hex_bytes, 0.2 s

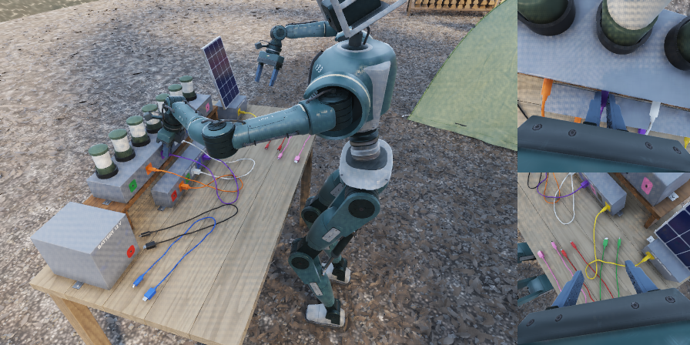R -2 586 1438, -32 88 -35, -73 0 68, 75. L -364 668 1019, -36 93 11, 31 0 95, 11. Base. Camera 813, -3 61 79, 100 5 0

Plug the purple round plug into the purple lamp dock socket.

80080080080080080051E7E38067F48047EF802FFF800800800
